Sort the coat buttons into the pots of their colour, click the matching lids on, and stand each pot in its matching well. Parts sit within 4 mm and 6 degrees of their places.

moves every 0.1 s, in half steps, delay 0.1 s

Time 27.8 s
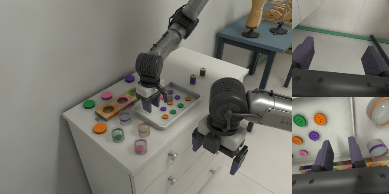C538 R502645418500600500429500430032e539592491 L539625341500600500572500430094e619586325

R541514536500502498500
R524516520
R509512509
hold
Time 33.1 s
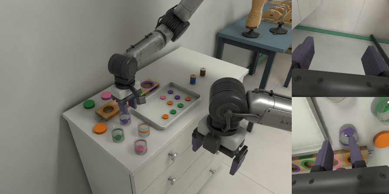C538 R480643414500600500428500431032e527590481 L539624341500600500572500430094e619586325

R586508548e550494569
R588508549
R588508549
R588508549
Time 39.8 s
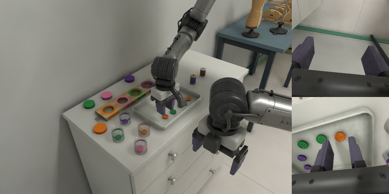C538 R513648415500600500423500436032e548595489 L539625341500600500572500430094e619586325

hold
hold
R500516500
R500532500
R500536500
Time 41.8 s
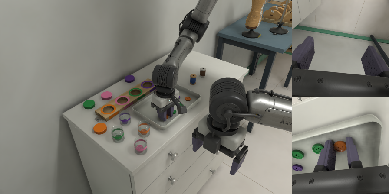C538 R513655415500600500423500436024e549596488 L539625341500600500572500430094e619586325

R494456495e482492504
R487442487500498500500
R470444473500496500500
R456458458500494500500
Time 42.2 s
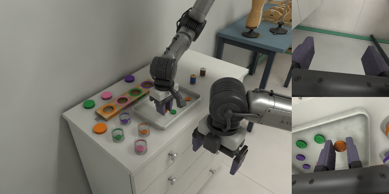C538 R511645413500600500424500435024e546595488 L539625341500600500572500430094e619586325

R443476444500494500500
R434492435500494500500
R437504440
R449510449500496500500
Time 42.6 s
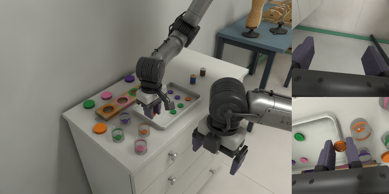C538 R499641402500600500426500432024e537596477 L539625341500600500572500430094e619586325

R469516469
R483518484
R494514495
hold
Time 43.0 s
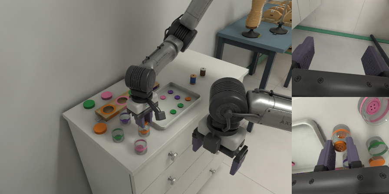C538 R493645396500600500427500431024e532596468 L539625341500600500572500430094e619586325

R498500500
hold
hold
hold
R500500500500500500508
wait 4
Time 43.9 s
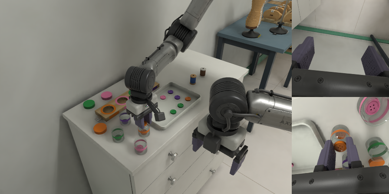C538 R493645395500600500427500431024e532596467 L539625341500600500572500430094e619586325

hold
R504496504
R511488509
R524488520
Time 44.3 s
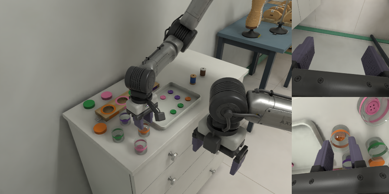C538 R493644396500600500427500431032e532596468 L539625341500600500572500430094e619586325

R539494536e518498546
R553500551
R565506560
R572510563
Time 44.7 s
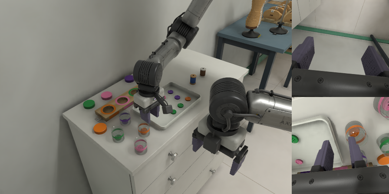C538 R500643402500600500427500431032e536596476 L539625341500600500572500430094e619586325

R574510563
R567510561
R555512553e535484558
R541516538e524486542
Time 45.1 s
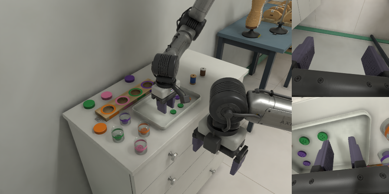C538 R515645416500600500427500431032e547594491 L539625341500600500572500430094e619586325

R526518523
R515514511
hold
hold
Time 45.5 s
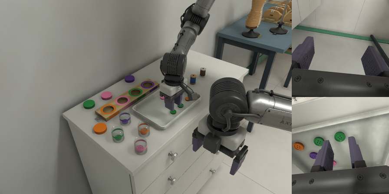C538 R521648422500600500427500431032e551592497 L539625341500600500572500430094e619586325

hold
hold
R500516500
R500532500
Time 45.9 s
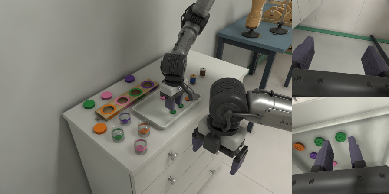C538 R521648422500600500427500431032e551592498 L539625341500600500572500430094e619586325

R500538498
R500532498
R500518500
hold
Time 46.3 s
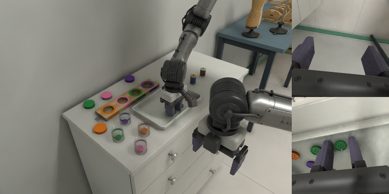C538 R521655421500600500427500431032e553593496 L539625341500600500572500430094e619586325

hold
R500500500500500500490
hold
hold
hold
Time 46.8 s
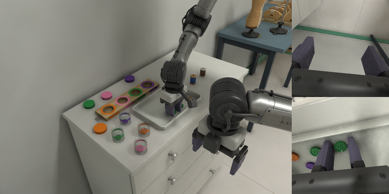C538 R521656422500600500427500431025e553594496 L539625341500600500572500430094e619586325

R500496500
R500484500
R498468498
R489448493
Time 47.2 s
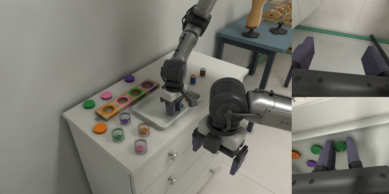C538 R521653421500600500427500431024e553593496 L539625341500600500572500430094e619586325

R473436485
R449446471e452500473
R430464457
R413484445
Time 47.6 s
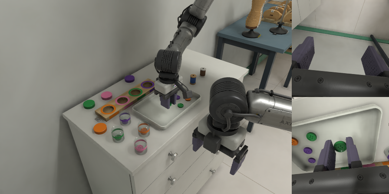C538 R514642417500600500427500431024e547593494 L539625341500600500572500430094e619586325

R405494441
R403500441
R403500443
R403500443
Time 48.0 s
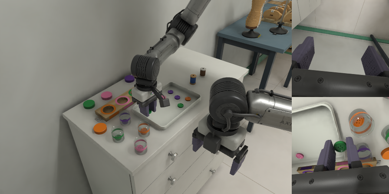C538 R494641405500600500427500431024e535595479 L539625341500600500572500430094e619586325

R405500443e439484420
R413504445
R424508455
R449516469
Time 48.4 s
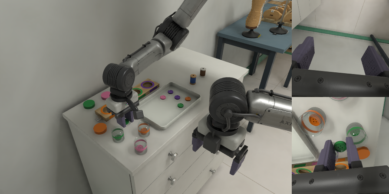C538 R475642394500600500427500431024e523592463 L539624341500600500572500430094e619586325

R473520483
R490516495
hold
hold
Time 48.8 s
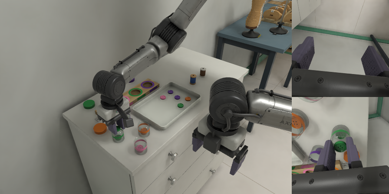C538 R470645390500600500427500431024e520590455 L539625341500600500572500430094e619586325

R500500500
R500500500500500500508
hold
R500500500
hold
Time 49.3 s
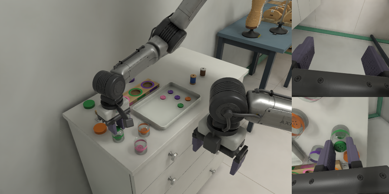C538 R470645390500600500427500431028e520590455 L539625341500600500572500430094e619586325

R502500502
R507492509
R516486522
R532488543
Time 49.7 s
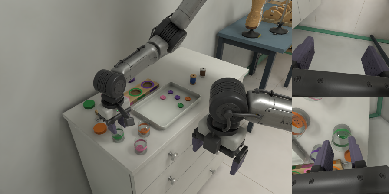C538 R471644391500600500427500431032e520590456 L539625341500600500572500430094e619586325

R548494561
R561502576
R566506585e541500598
R568508589
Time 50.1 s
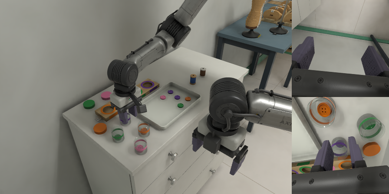C538 R481643405500600500427500431032e526592470 L539625341500600500572500430094e619586325

R568506589
R570506587
R568506587
R568506587
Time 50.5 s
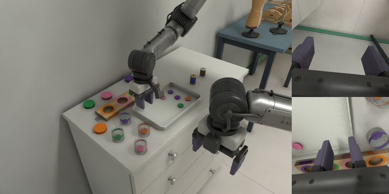C538 R496644423500600500427499431032e536590491 L539625341500600500572500430094e619586325

R566508587e548464587
R561510578
R552510567
R536514546
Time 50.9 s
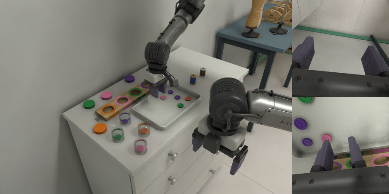C538 R509646441500600500427500431032e547583509 L539625341500600500572500430094e619586325

R522516526
R509512511
hold
hold
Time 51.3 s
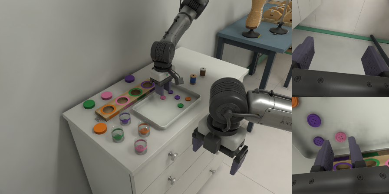C538 R513648446500600500427500431032e552580514 L539625341500600500572500430094e619586325

R500500500
R500502500
R500516500
R500530498
R500536498
R500530500
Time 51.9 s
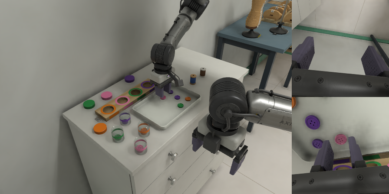C538 R513651446500600500427500431032e553581513 L539625341500600500572500430094e619586325

R498518502
hold
hold
R502500498500500500490
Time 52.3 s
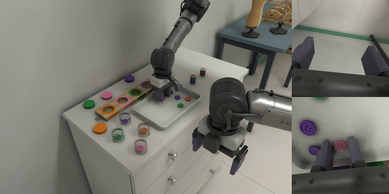C538 R513656446500600500427500431032e553583512 L539625341500600500572500430094e619586325

hold
R500500500
hold
hold
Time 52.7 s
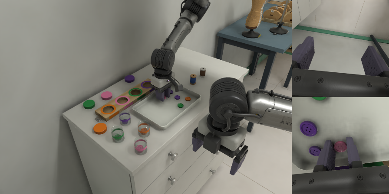C538 R513656446500600500427500431024e553583512 L539625341500600500572500430094e619586325

hold
R500498500
R498486496
R497472490
R491464471
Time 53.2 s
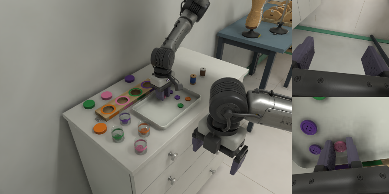C538 R513654445500600500427500431024e553583512 L539625341500600500572500430094e619586325

R483462446
R473470421e461528444
R469480405e455536425
R467488400
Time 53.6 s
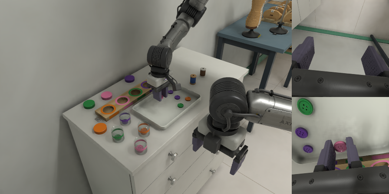C538 R509647433500600500427500431024e548586506 L539624341500600500572500430094e619586325

R467490400
R467490400
R468490398
R468490398
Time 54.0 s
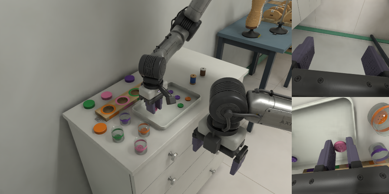C538 R502645412500600500427500431024e540594487 L539625341500600500572500430094e619586325

R467490400
R467488400
R467490402
R470496411e470494411
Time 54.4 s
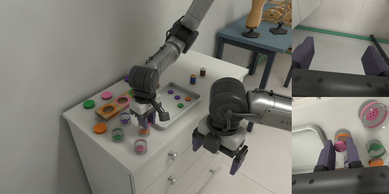C538 R495642391500600500427500431024e534597466 L539625341500600500572500430094e619586325

R475502425e475490425
R483510450
R491516473
R499514490
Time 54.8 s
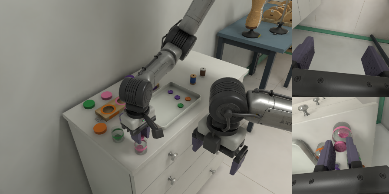C538 R490643377500600500427500431024e529596450 L539624341500600500572500430094e619586325

hold
hold
hold
R500500502500500500508
hold
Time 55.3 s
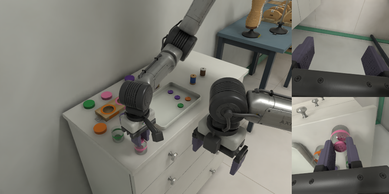C538 R490645376500600500427500431024e529596448 L539625341500600500572500430094e619586325

hold
hold
R504496504
R509488513
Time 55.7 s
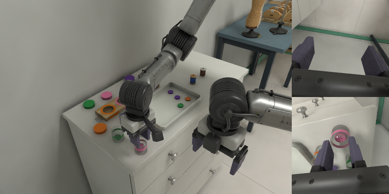C538 R490645376500600500427500431032e529596448 L539625341500600500572500430094e619586325

R521486530
R535492552
R550498569
R559504580
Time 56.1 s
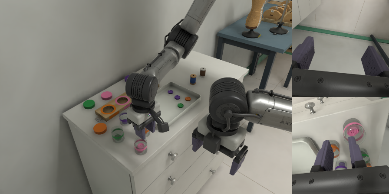C538 R495642384500600500427500431032e531597455 L539624341500600500572500430094e619586325

R564506584e539502596
R564508588
R562506588
R562506586
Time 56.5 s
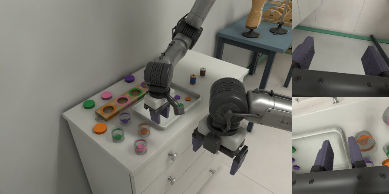C538 R509643402500600500427500431032e540598475 L539625341500600500572500430094e619586325

R564506586
R564508586e543472593
R558508582
R551510573
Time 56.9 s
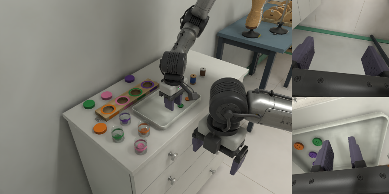C538 R522645420500600500427500431032e550594494 L539625341500600500572500430094e619586325

R541512556
R527516535
R512514517
hold
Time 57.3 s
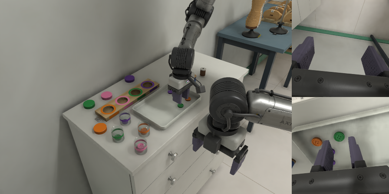C538 R530648431500600500427500431032e557588506 L539625341500600500572500430094e619586325

hold
hold
hold
R500516500
R500532500
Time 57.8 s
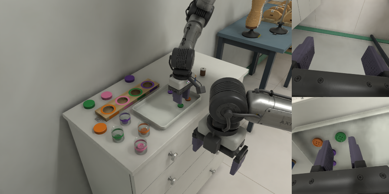C538 R530648431500600500427500431032e557588507 L539625341500600500572500430094e619586325

R500538498
R500532498
R500518500
hold
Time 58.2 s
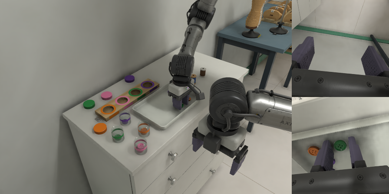C538 R530655431500600500427500431032e559589505 L539625341500600500572500430094e619586325

hold
R500500500500500500490
hold
hold
hold
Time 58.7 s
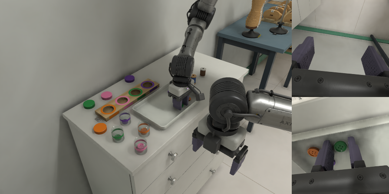C538 R530656431500600500427500431026e559589505 L539625341500600500572500430094e619586325

R500496500
R500484500e491494505
R498468498e487490509
R489448493
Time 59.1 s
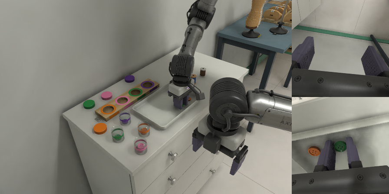C538 R530654431500600500427500431024e558589505 L539625341500600500572500430094e619586325

R473436483
R451446467
R432464453
R417484444
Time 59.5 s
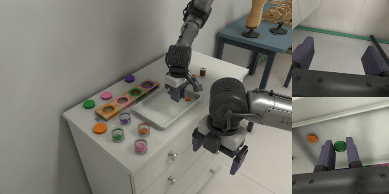C538 R525643427500600500427500431024e553589504 L539625341500600500572500430094e619586325

R409494439
R406500437e433516423
R406500435e433510423
R404500437
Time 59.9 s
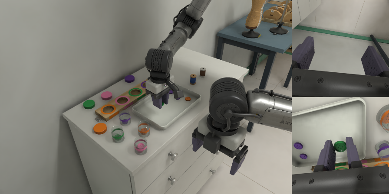C538 R506641415500600500427500431024e541593489 L539625341500600500572500430094e619586325

R406500437
R408500437
R408500437
R413504441
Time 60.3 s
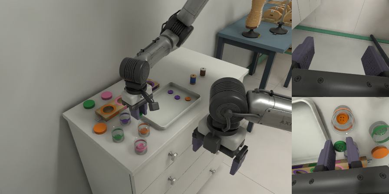C538 R486641402500600500427500431024e528593472 L539625341500600500572500430094e619586325

R426508451
R453516467
R474520481
R491516493
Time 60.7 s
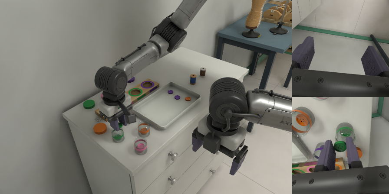C538 R471643391500600500427500431024e520591457 L539624341500600500572500430094e619586325

hold
hold
hold
R500500502500500500508
hold
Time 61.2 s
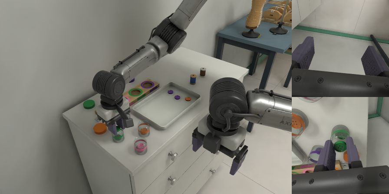C538 R470645390500600500427500431024e520591455 L539625341500600500572500430094e619586325

hold
hold
hold
hold
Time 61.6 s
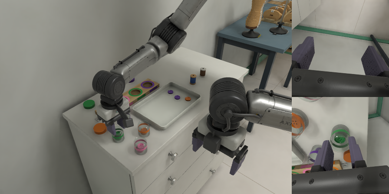C538 R470645390500600500427500431032e520591455 L539625341500600500572500430094e619586325

R506496505
R513488511
R528486525
R546492543e520506560
